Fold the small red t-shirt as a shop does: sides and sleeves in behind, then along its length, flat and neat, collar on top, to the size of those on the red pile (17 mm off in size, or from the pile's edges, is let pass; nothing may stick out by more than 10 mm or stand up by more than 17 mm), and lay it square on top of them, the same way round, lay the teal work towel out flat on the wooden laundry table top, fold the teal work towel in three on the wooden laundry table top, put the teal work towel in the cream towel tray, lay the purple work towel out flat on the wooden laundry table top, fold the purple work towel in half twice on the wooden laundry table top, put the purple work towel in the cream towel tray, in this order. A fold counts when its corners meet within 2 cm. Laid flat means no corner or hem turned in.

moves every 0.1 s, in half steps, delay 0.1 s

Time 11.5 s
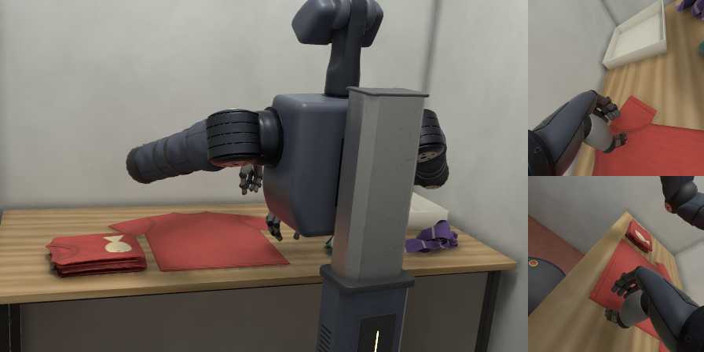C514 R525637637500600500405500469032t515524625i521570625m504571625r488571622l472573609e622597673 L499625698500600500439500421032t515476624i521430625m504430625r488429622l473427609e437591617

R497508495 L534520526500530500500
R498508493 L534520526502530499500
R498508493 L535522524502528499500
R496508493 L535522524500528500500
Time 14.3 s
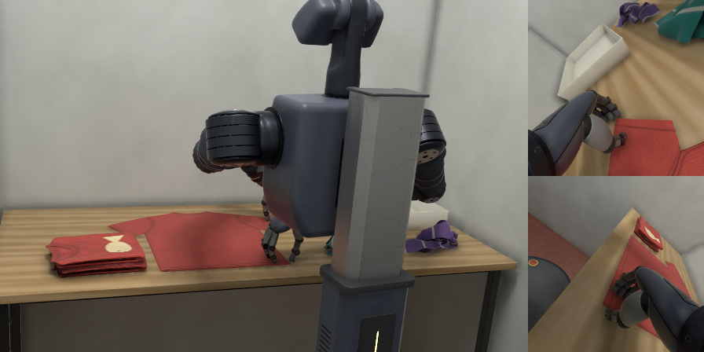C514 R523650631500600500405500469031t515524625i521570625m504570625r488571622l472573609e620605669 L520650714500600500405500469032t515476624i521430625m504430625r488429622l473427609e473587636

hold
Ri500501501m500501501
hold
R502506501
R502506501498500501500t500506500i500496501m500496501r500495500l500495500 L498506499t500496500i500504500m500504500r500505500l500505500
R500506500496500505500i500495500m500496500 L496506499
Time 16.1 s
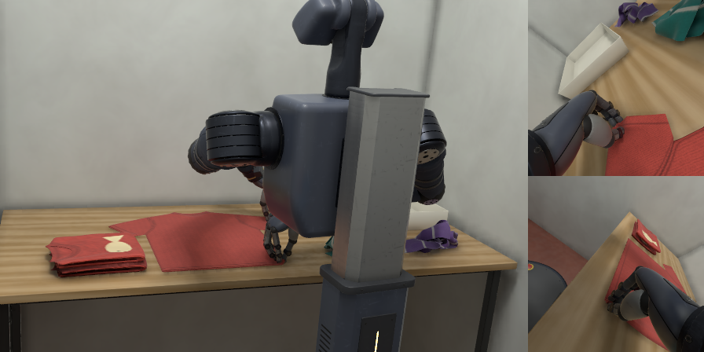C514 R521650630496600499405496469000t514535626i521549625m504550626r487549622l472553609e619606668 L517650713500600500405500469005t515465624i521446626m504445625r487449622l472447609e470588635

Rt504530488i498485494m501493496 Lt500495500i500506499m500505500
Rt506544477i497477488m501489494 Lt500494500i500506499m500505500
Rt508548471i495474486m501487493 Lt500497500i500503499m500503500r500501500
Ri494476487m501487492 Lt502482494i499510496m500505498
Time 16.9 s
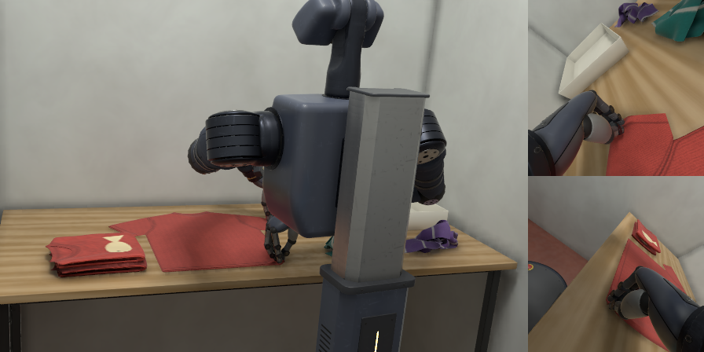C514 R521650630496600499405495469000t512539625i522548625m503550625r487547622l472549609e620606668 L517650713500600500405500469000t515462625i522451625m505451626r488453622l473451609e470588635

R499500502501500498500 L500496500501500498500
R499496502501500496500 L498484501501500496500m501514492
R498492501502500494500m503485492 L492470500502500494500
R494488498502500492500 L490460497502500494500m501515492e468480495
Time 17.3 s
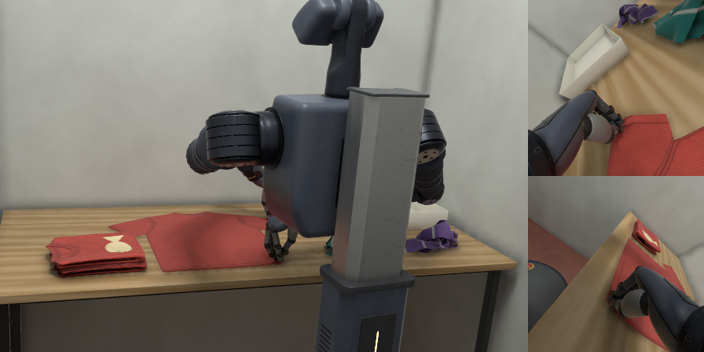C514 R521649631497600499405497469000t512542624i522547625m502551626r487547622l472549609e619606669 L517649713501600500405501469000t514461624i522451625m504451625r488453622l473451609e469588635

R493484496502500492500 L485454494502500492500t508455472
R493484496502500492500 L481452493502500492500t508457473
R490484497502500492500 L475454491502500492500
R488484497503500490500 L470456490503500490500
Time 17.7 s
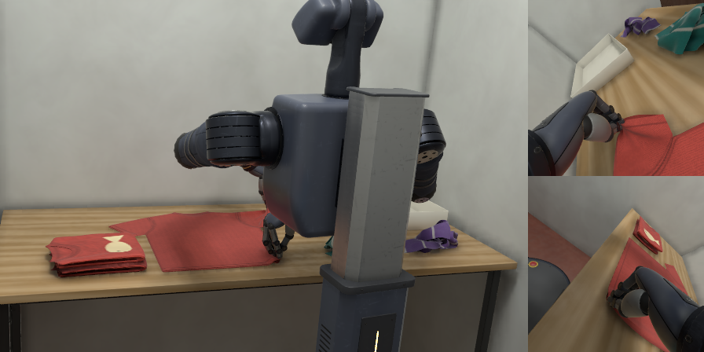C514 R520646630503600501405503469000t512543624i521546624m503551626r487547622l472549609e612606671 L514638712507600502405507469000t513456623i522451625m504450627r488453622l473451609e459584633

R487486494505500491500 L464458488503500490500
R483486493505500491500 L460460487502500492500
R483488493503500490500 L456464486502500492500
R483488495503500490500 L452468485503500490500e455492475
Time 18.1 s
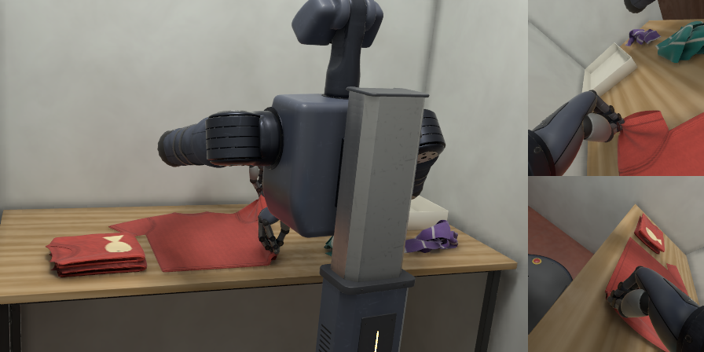C514 R517643629509600503405510469000t512543624i521547624m503551626r487547622l472549609e605605673 L507630710512599504406513469000t513456623i522451625m504450627r488453622l473451609e451583630

R481490495502500492500 L449474482503500490500
R479490492502500492500 L447476481502500492500
R481492493504500493500 L449482482500500494500
R485494494504500493500 L456486486502500494500
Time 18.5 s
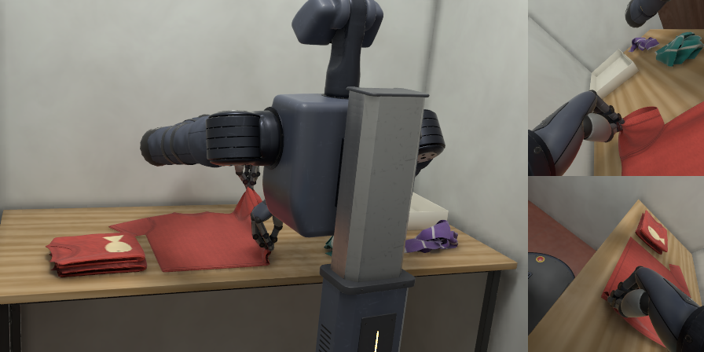C514 R513641628516598505406517469000t512547622i521545624m503550626r487547622l472549609e593605675 L495623706519598507407520469000t513456623i522451625m504450627r488453622l473451609e440582623

R490498497t509535477 L470494490501500496500
R494498498501500498500 L483496493
R498500499
Rt503493503i500506502m501500499r500504500l500504500 L500500500501500498500
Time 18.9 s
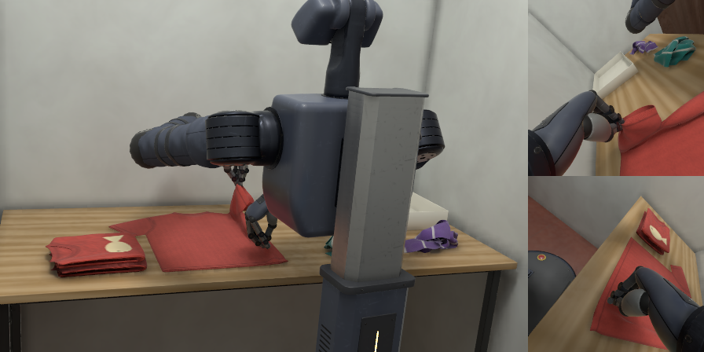C514 R511640627519598507407520470000t512550622i521544623m503550626r487547622l472549609e589604675 L489621704521597507407522469000t513456623i522451625m504450627r488453622l473451609e437582620

hold
hold
Rt505516493i499492496m501493496
Rt505518491i499491496m501492496
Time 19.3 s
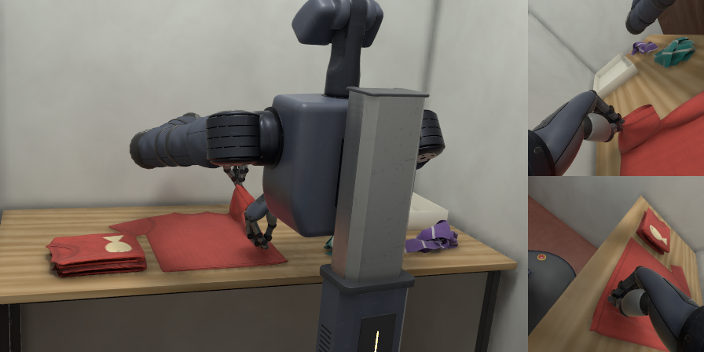C514 R511640627519598507407520470000t512548623i521548625m503553627r488551622l472552609e589604675 L490622704522597507408523469000t513456623i522451625m504450627r488453622l473451609e437583620

Rt504512494i500494498m501493497
Rt503505497i500498499m501495497
Rt502498500i500501501m501497499
Rt501493501i500504501m500499499
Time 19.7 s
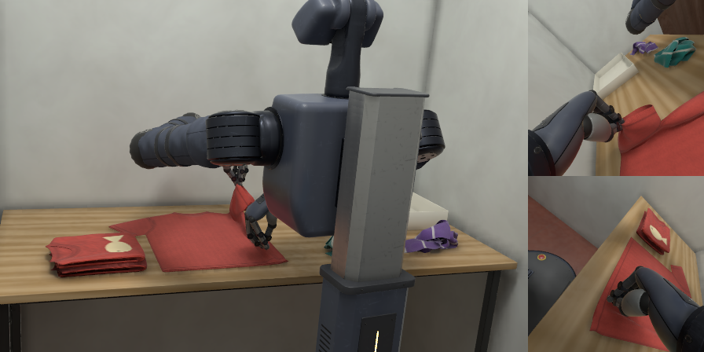C514 R511640627519598507407520470000t512550622i523547624m503552626r487551622l472553609e589604675 L490622704522597507408523469000t513456623i522451625m504450627r488453622l473451609e437583620

Rt501495501 L500498500
Rt501497500i501504501m500499499
Rt501499500
Ri502504502
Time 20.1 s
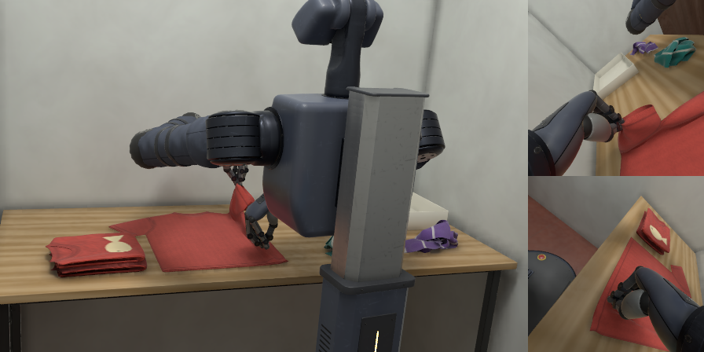C514 R511640627519598507407520470000t512546621i522546624m503552626r487551622l472553609e589604675 L490621704522597507408523469000t513456623i522451625m504450627r488453622l473451609e437583620

Rt500498501
R502500501t500497501i503505502l500501500
R505500504499500502500t500489502i502510503m499506501r499507500l499507501
R512500508496500505500t499477502i503520503m498519502r499518501l499518501
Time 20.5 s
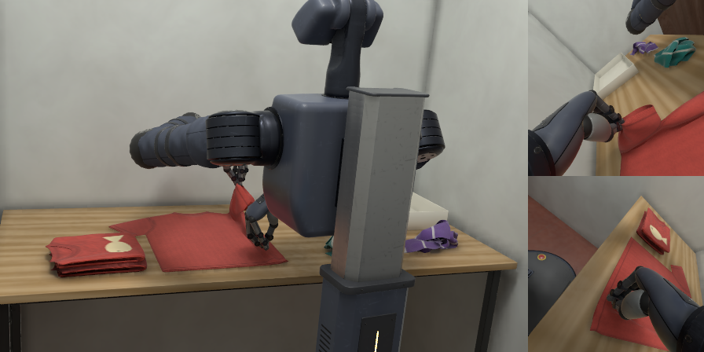C514 R511640628519598506407520470000t512544622i525552626m503553626r487552622l472555610e590604675 L489621704522597507408523469000t513456623i522451625m504450627r488453622l473451609e437583620

R519500513495500509500t499472501i500524501m500523501r500523500l501519500
R524502517496500514500t500479500i499520500m501515499r501515499l501515499
R526504518496500514500t501489500i497512497m502509498r501510499l501509499
R525506515494500513500t502497501l500506499
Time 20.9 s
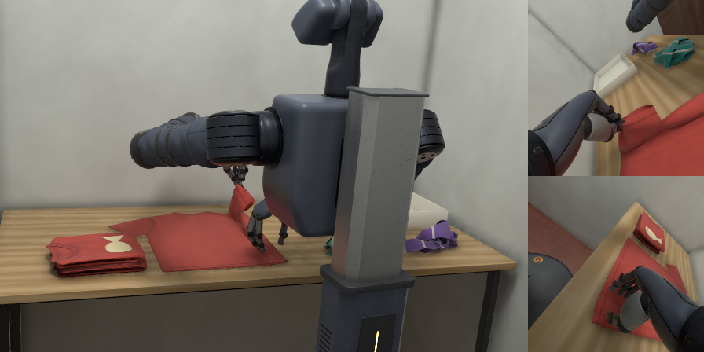C514 R516641631511599503405511469043t512517623i524575627m503575626r488574622l472575610e603604675 L490621704522597507408523469000t513456623i522451625m504450627r488453622l473451609e437583620

R521508516494500513500i498502499
R519512513496500514500
R518516511496500514500i499500500
R514518510496500514500t501500500m500499500
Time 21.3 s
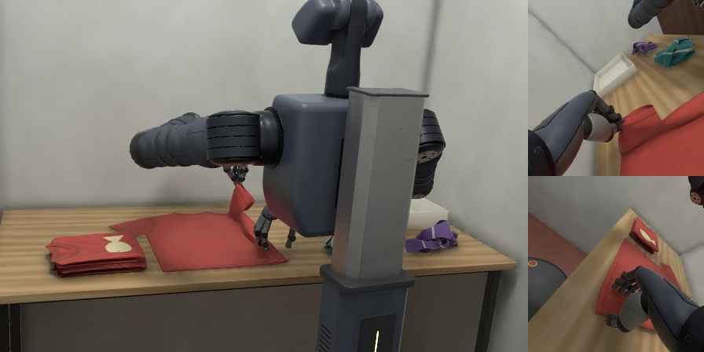C514 R519643633502600501405502469046t513516624i522577626m503577626r488577622l472579609e613604672 L489621704522597507408523469000t513456623i522451625m504450627r488453622l473451609e437583620

R508518508497500510500 L500500500
R505518505498500506500t502501500i499499499
R504518501
R502518499
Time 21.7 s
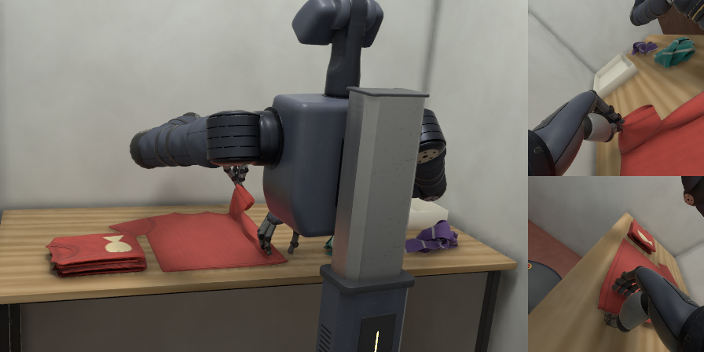C514 R521647635495600499405495469044t515517624i521576625m503577626r488577622l472579609e621604669 L489621704522597507408523469000t513456623i522451625m504450627r488453622l473451609e437583620

R500514500
R498512499
R498510499
R500508500
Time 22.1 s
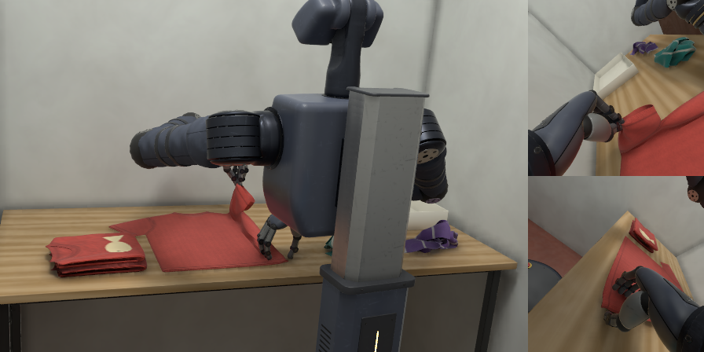C514 R521650635495600499405495469044t515517624i521576625m503576626r488577622l472579609e621605668 L490621704522597507408523469000t513456623i522451625m504450627r488453622l473451609e437583620

hold
R500506500
R500506500t500500501
Rm501500500
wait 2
R498506499t500505500i500495500m500494500r500495500l500494500
R496506499
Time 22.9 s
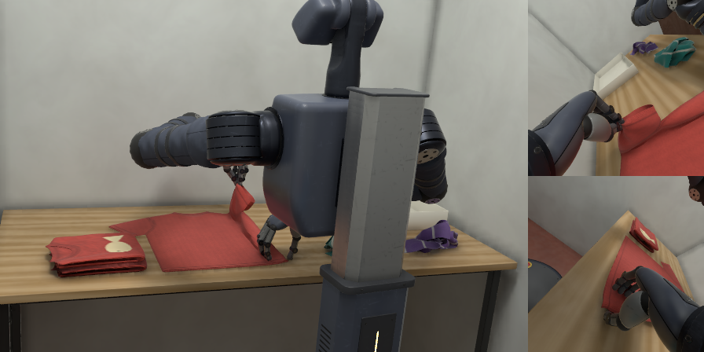C514 R521650635496600499405496469044t515517625i521576625m504576626r488577622l472578609e621605668 L490621704522597507408523469000t513456623i522451625m504450627r488453622l473451609e437583620

R494508498m500494500r500495500l500494500
R494508498i500496500m500494499r500495500l500494500
R494508498i500496500m500494499r500495500l500495500
R492508498t500507499i500496500m500495499r500495500l500495500
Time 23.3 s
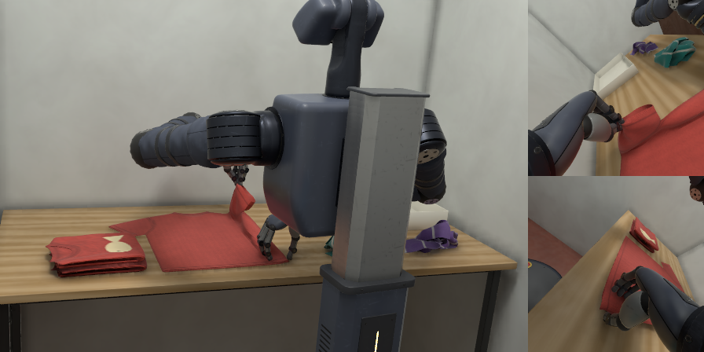C514 R520650635496600499405496469038t515516625i521570625m504568625r488570622l472570609e620606668 L490621704522597507408523469000t513456623i522451625m504450627r488453622l473451609e437583620

R492508498t500503499i500496500m500496500r500495500l500495500
R492506498i500496500m500496500r500495500l500495500
R492506498i500496500m500496501r500495500l501495500
R492506498t500503500i500496500m500496500r500495500l501495500
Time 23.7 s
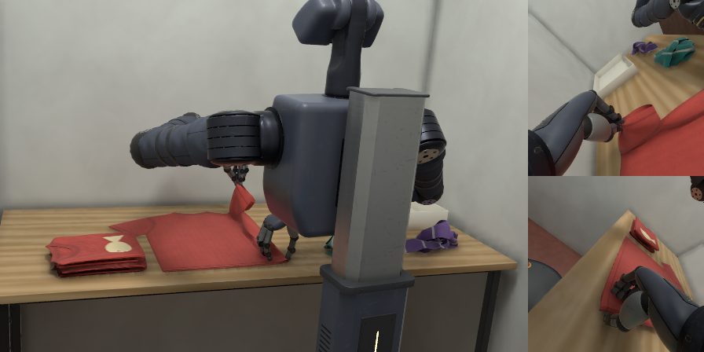C514 R519650634496600499405496469033t515515624i521565625m504562625r488563622l472564609e618607668 L490621704522597507408523469000t513456623i522451625m504450627r488453622l473451609e437583620

R493506496i500496500m500496500r500495500l500495500
R495506496i500496500m500495500r500495500l500495500
R494506498i500496500r500495500l500495500
R494506498i500496500m500495500r500495500l500495500
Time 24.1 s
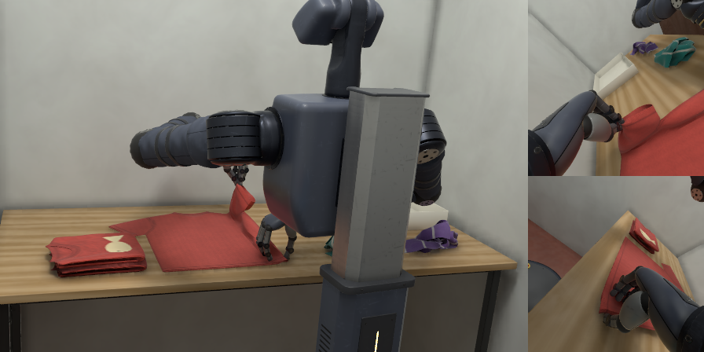C514 R518650634496600499405496469030t515513624i521560625m504557625r488557622l472557609e617607668 L490621704522597507408523469000t513456623i522451625m504450627r488453622l473451609e437583620

Ri500495500m500495500r500495500l500495500
Ri500495500m500495500r500494500l500495500
Ri500495500m500495500r500494500l500496500
Ri500495500m500495500
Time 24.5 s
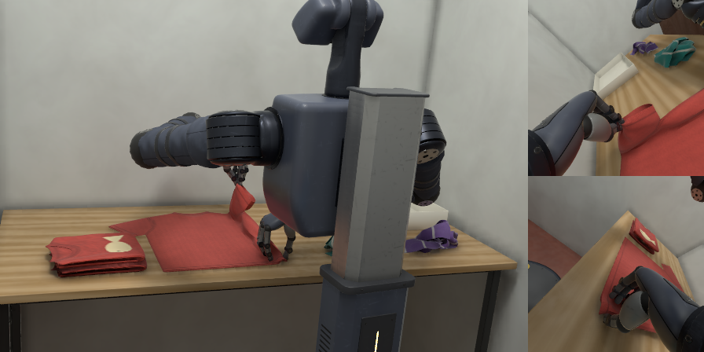C514 R517650634496600499405496469024t515514624i521554625m504551625r488550622l472551609e616608669 L490621704522597507408523469000t513456623i522451625m504450627r488453622l473451609e437583620

Ri500495500
Ri500495499
Rt501513499i500497499
Rt501518498i500497499m500498499
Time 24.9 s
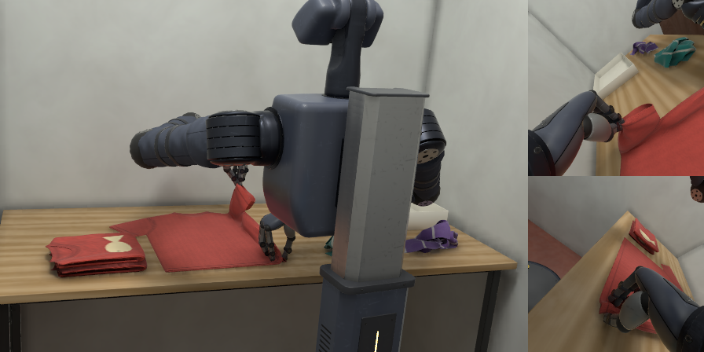C514 R517650633496600499405495469018t515515624i521549625m504547625r488547622l472549609e617608668 L490621704522597507408523469000t513456623i522451625m504450627r488453622l473451609e437583620

Rt501521497i499495498m500497498
Rt501515498i499495498m500497499
Ri500495498
Rt501510498
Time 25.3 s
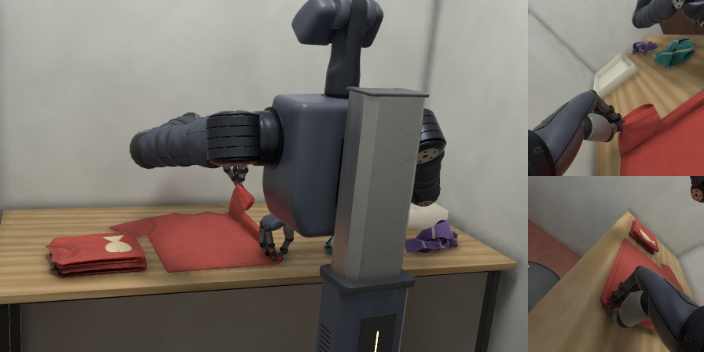C514 R517650633495600499405495469001t515530624i521546624m504545625r488547622l472549609e617608668 L490621704522597507408523469000t513456623i522451625m504450627r488453622l473451609e437583620

Rt501510498
Rt501511498i499495498
R500504500
R498500499501500498500t501511497
R496494499502500492500
R490486497504500486500
R486480496504500485500
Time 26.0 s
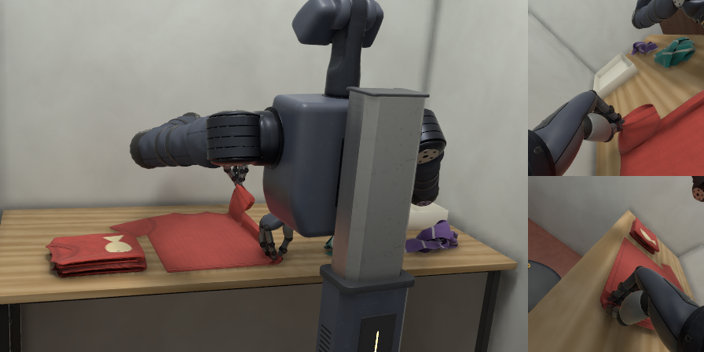C514 R517649633499600500405499469000t515530624i521546624m504546625r488547622l472549609e612607670 L490621704522597507408523469000t513456623i522451625m504450627r488453622l473451609e437583620

R485480496505500483500
R485480496507500483500
R481482493507500483500
R479486492505500483500
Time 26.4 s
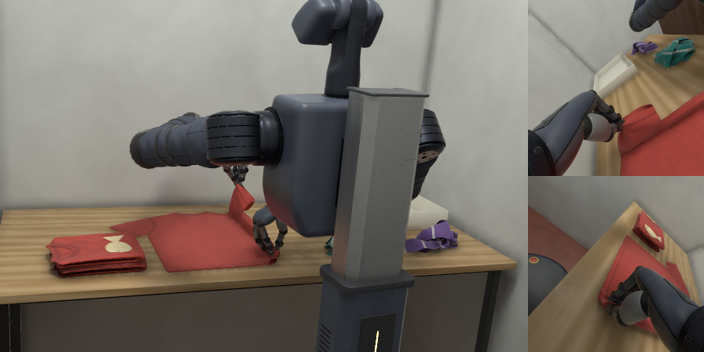C514 R514645633511599504406512469000t516531624i521546624m504546625r488547622l472549609e600606674 L489621704522597507408523469000t513456623i522451625m504450627r488453622l473451609e437583620

R483490493504500485500
R487492494505500489500
hold
hold
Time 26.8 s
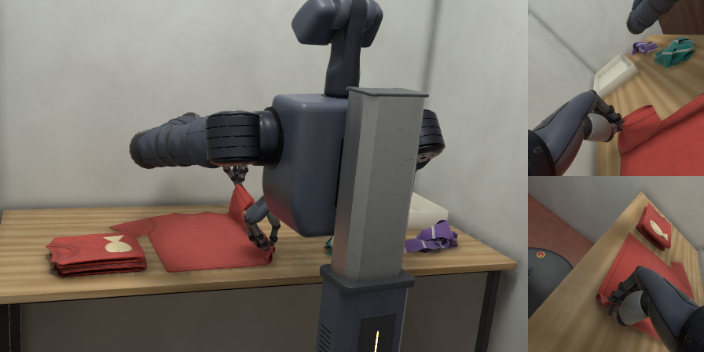C514 R510643632521597507407522470000t516531624i521546624m504546625r488547622l472549609e590605675 L489621704522597507408523469000t513456623i522451625m504450627r488453622l473451609e437583620

hold
hold
hold
hold
R498500499501500498500 L495500496
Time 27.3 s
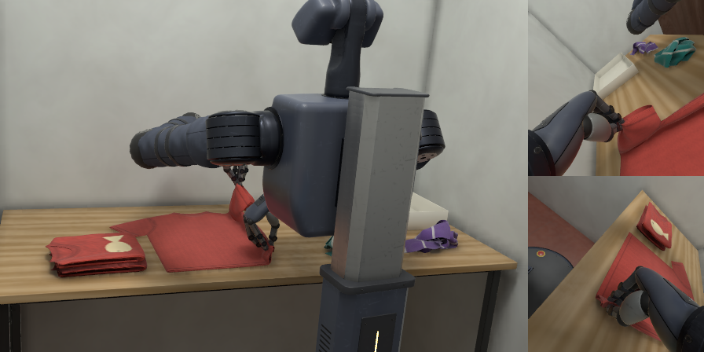C514 R511643632521597507407522470000t516531624i521546624m504546625r488547622l472549609e591605675 L489621704522597507408523469000t513456623i522451625m504450627r488453622l473451609e437583620

R497500497 L485500494501500498500
R493500496501500496500 L472500490502500494500
R491500495502500494500 L459500485502500492500
R487498494502500492500 L449500480503500490500e472506472
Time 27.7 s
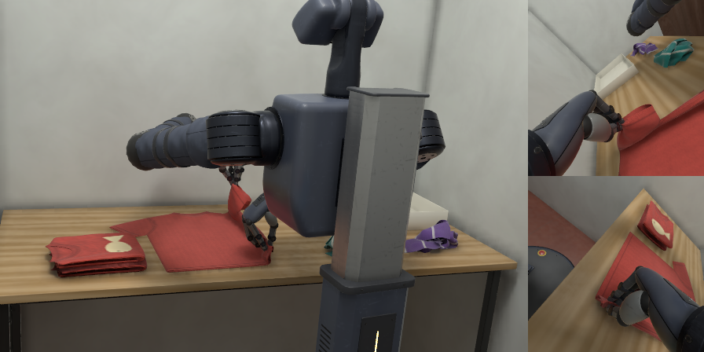C514 R509643631524597508408525470000t516531624i521546624m504546625r488547622l472549609e587605675 L484621702525596508408526470000t513456623i522451625m504450627r488453622l473451609e435584617

R487498494503500490500 L446500479503500488500
R487500494503500490500 L444508478503500488500
R487500494505500491500 L444516478503500488500
R487502494505500491500 L446524479503500490500
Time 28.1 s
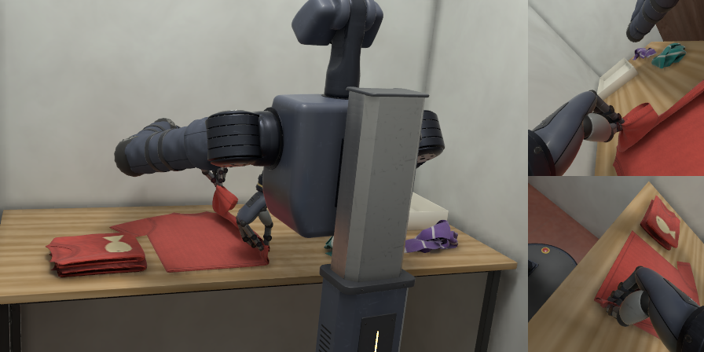C514 R507643630530595510410531470000t516531624i521546624m504546625r488547622l472549609e582604675 L474622698532594511411534470000t513456623i522451625m504450627r488453622l473451609e430586612

R487502494503500490500 L446530479503500490500
R487504494503500490500 L449534482503500490500
R487506494503500490500 L453536483503500490500
R485508494503500490500 L457540484503500490500
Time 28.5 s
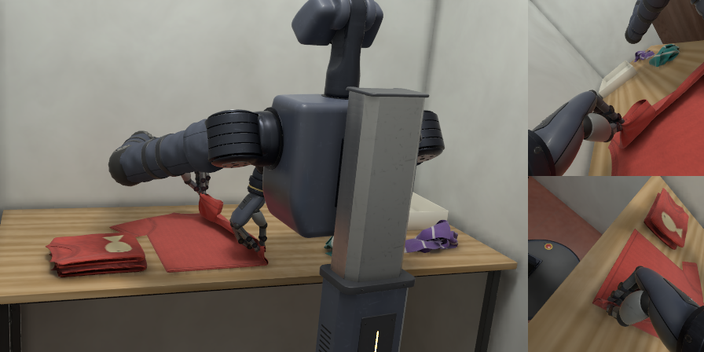C514 R504643629538592512413539471000t516531624i521546624m504546625r488547622l472549609e573603674 L461630694540591513414542471000t513456623i522451625m504450627r488453622l473451609e428592607

R485508496505500491500 L459544485502500492500
R483512495504500493500 L462550486502500494500e507510504
R483516493502500492500 L468548489502500494500
R485516494502500492500 L475546491502500494500
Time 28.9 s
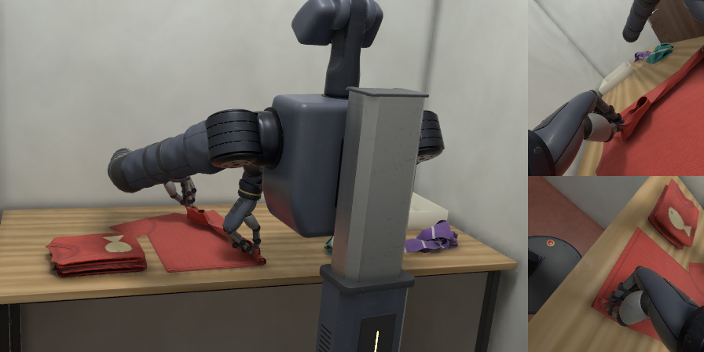C514 R501646628544589514416546472000t516531624i521546624m504546625r488547622l472549609e566603671 L453640691545588515416547472000t513456623i522451625m504450627r488453622l473451609e430595607

R489512495502500492500 L482544491501500496500
R493508496 L489532495501500498500
R497506497501500498500 L492518498501500498500
L498508499
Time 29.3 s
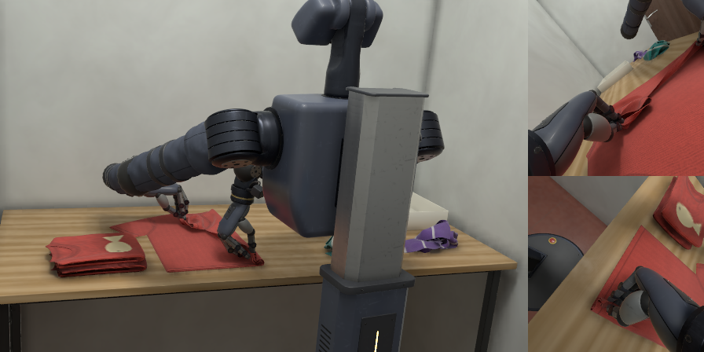C514 R499648627547587515417549473000t516531624i521546624m504546625r488547622l472549609e563603670 L450647690548587516418550472000t513456623i522450625m504450627r488453622l473451609e434597610

hold
hold
hold
hold
R502498501 L504492501
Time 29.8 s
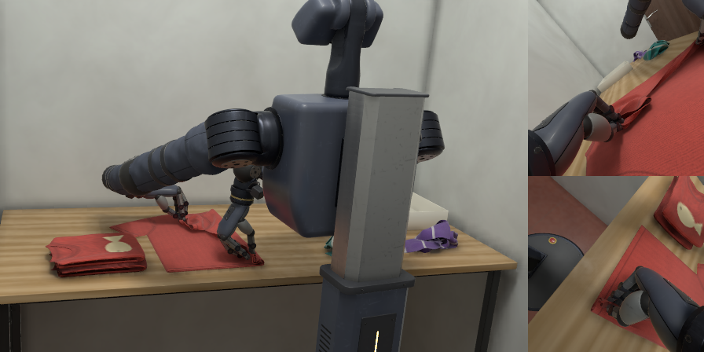C514 R499648627547587515417549473000t516531624i521546624m504546625r488547622l472549609e562603670 L450647690547587516418550472000t513456623i522450625m504450627r488453622l473451609e434597610

L509484505499500502500
R504494501499500504500 L519472507498500506500
R508490502498500506500 L526462511498500506500
R510490503498500506500e517492513 L536454514498500506500
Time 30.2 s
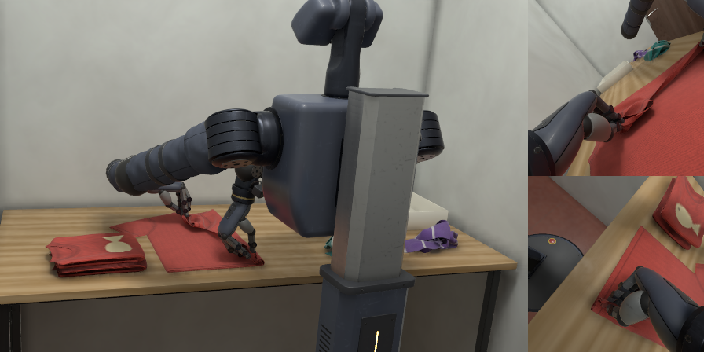C514 R500647627546588515417548473000t516531624i521546624m504546625r488547622l472549609e563603670 L453643691545588515416547472000t513456623i522450625m504450627r488453622l473451609e432596608

R509490505498500508500e520494512 L541454515498500508500
R511490505498500508500 L545456516497500510500
R511492505498500508500 L547458517495500511500
R512494503498500508500 L551460518494500513500e496470514
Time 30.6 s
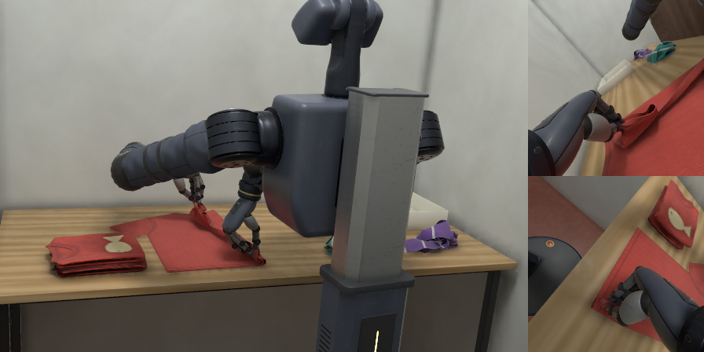C514 R502645628540591513414542472000t516531624i521546624m504546625r488547622l472549609e569602673 L463632695538592512413540471000t513456623i522450625m504450627r488453622l473451609e429592608

R514494504498500506500 L555464519496500514500
R514494504496500505500 L555470519496500514500
R513494506496500507500 L557478520497500512500
R515494506498500508500 L559484520497500512500
